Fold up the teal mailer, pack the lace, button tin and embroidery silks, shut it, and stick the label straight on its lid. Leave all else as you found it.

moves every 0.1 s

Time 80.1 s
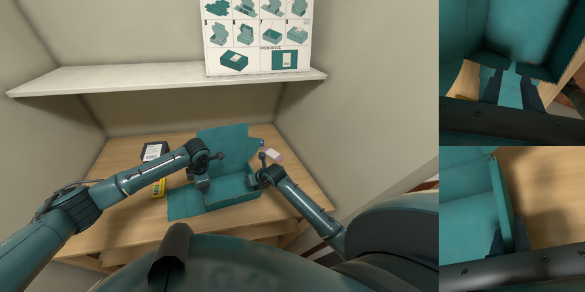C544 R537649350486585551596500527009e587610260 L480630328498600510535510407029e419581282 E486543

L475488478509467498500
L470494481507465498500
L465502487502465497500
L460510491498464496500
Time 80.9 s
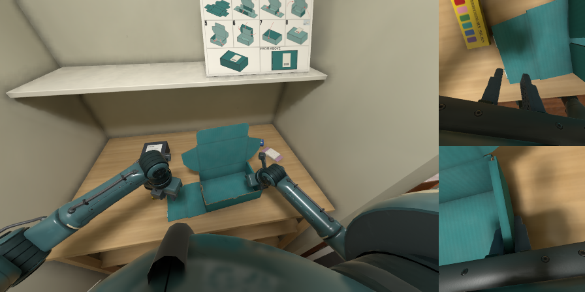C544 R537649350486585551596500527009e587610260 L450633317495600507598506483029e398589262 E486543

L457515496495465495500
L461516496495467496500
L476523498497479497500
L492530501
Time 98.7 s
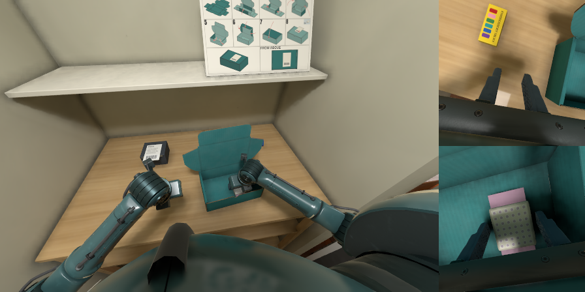C544 R522650341491594533596500527074e585604277 L454622314488590542596500527034e412607245 E486543

Re497503497
Re489511489
Re482516482
Re477517479
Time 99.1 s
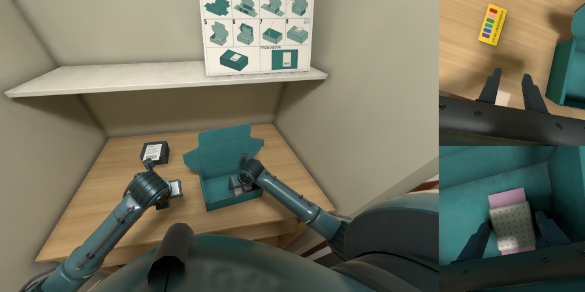C544 R522650341491594533596500527074e581608273 L454621314488590542596500527034e412607245 E486543

Re475516479
Re475514481
hold
Re493503495
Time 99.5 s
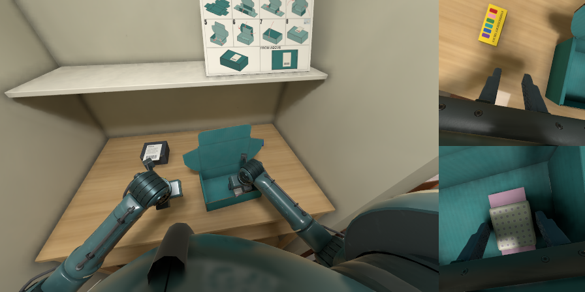C544 R522650341491594533596500527074e572613266 L455622314488590542596500527034e412607245 E486543

hold
hold
R500489500
R500477500
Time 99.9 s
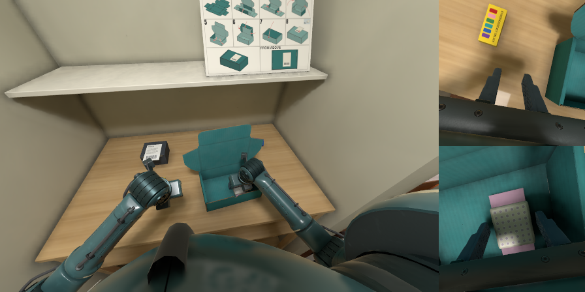C544 R522647341491594533596500527074e572614265 L455622314488590542596500527034e412607245 E486543

R500464501500499500500
R500458501
R500457501
R500463500
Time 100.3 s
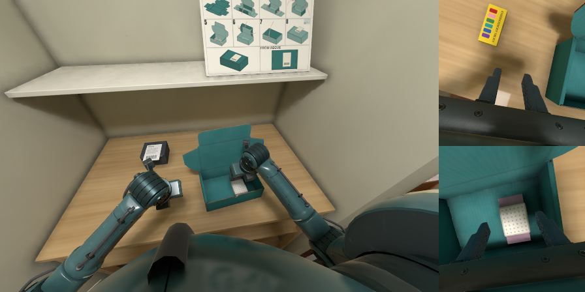C544 R522630341491594533596500528074e571612271 L454622314488590542596500527034e412607245 E486543

R500478500
R500492500
hold
hold
hold
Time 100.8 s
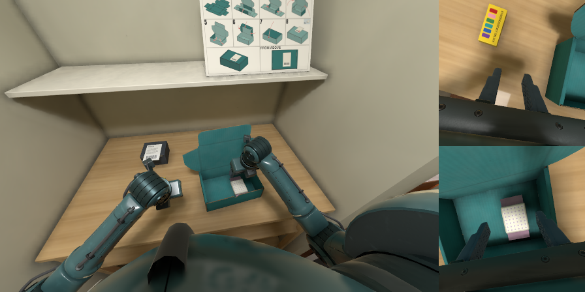C544 R522626341491594533596500528074e570611274 L454622314488590542596500527034e412607245 E486543

B499497504
B497492511
B496485520
B494479527
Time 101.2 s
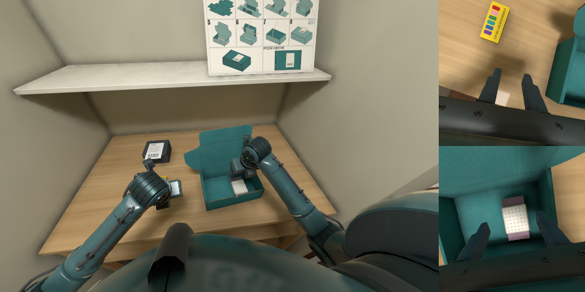C544 R522626341491594533596500528074e569611273 L455622314488590542596500527034e411607246 E486543

B493474534
B491470540
R500500500 B491467544
B490465546
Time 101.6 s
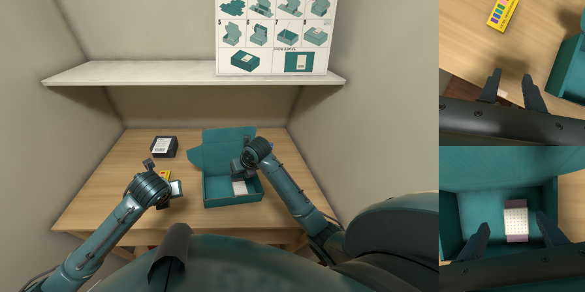C544 R522626341491594533596500528074e569611273 L455622314488590542596500527034e411607247 E486543

B490463548
B490463548
B491464547
B491467544
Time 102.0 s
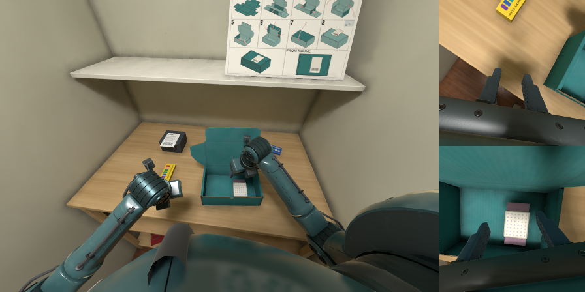C544 R521626341491594533596500528074e569611273 L454622314488590542596500527034e410607247 E486543

B492470540
B492474535
B494479528
B495485521
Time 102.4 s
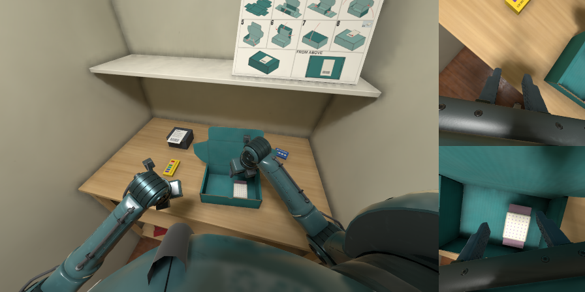C544 R521626341491594533596500528074e569611274 L454621314488590542596500527034e411607246 E486543

B497491513
hold
hold
B500500500
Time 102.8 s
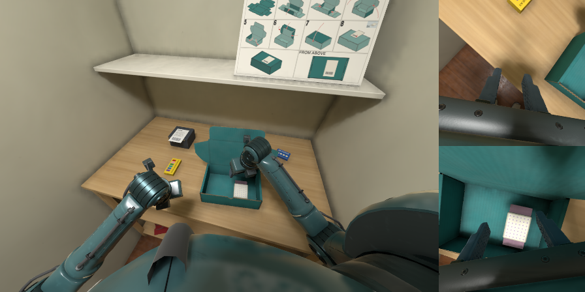C544 R521626341491594533596500528074e570611274 L455622314488590542596500527034e412607245 E486543

Re493503497
Re483507491
Re476508488
Re473508487
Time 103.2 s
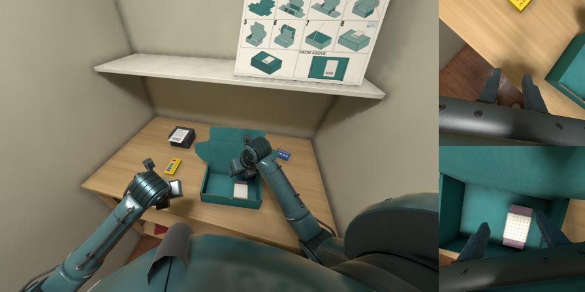C544 R521626341490594533596500528074e564613271 L455622314488590542596500527034e412607245 E486543

Re476506489
hold
hold
R503500499500502500528
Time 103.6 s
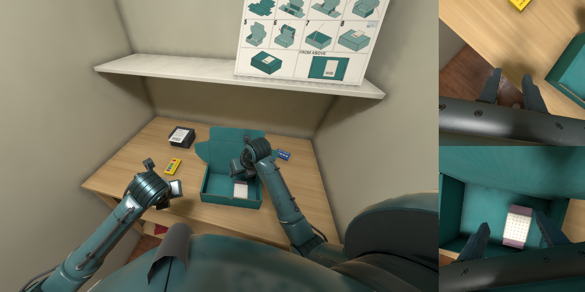C544 R521626341491594533596500528074e558615268 L455622314488590542596500527034e412607245 E486543

R519498491503509503500
R538496482505517505500
R553495478505520505500
R559494479503519504500
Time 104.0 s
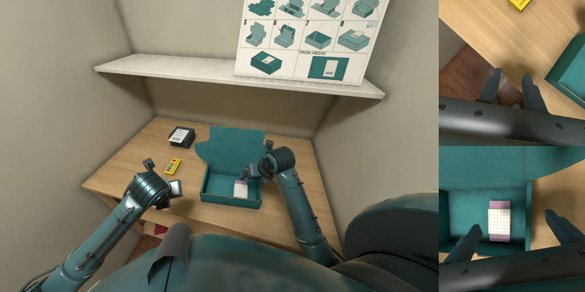C544 R538624334493591540600505505102e564617256 L454622314488590542596500527034e412607245 E486543

R563496484501518503500
R565497491499518502500
R565500503498518500500
R562503516497519499500
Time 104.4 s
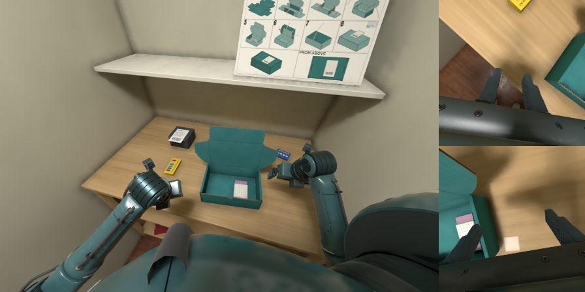C544 R566623332502592540597508479102e571616248 L454622314488590542596500527034e412607245 E486543

R555507531497519499500
R545510543496517498500
R533512553496515498500
R523513560497514497500
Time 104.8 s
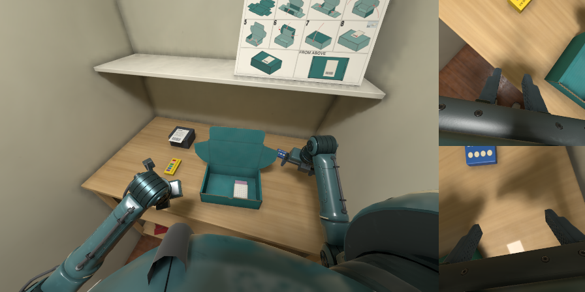C544 R582627348511593534590505458102e574613263 L454622314488590542596500527034e412607245 E486543

R514514562497512497500
R509514563497510497500
R509513564498506498500
R510512562500502498500
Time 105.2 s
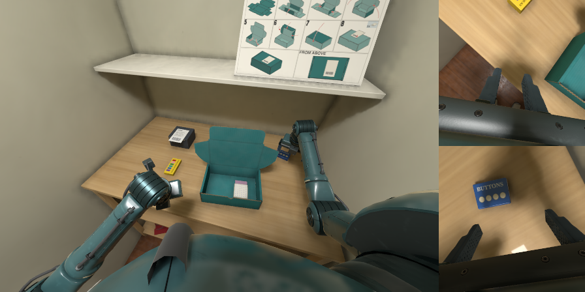C544 R589634377518594527583500444102e572604287 L455622314488590542596500527034e412607245 E486543

R510510553
R509507542
R504503525
R501501510
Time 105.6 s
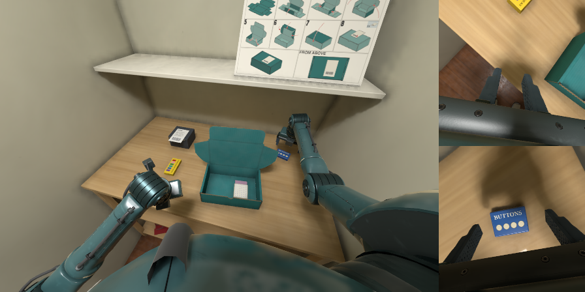C544 R592637391519594528583500444102e571592301 L455622314488590542596500527034e412607245 E486543

hold
hold
R499499501500500500500
hold
R498508502
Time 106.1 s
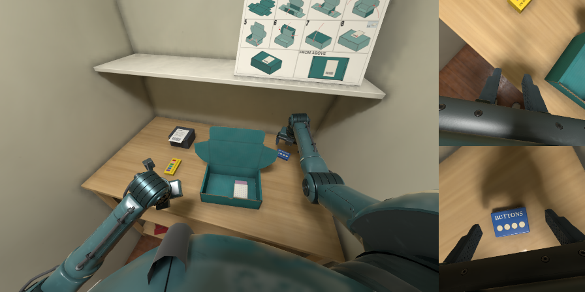C544 R592636392519594528583500444102e570592302 L454622314488590542596500527034e412607245 E486543

R495525504
R494534505
R496532503
R499521501
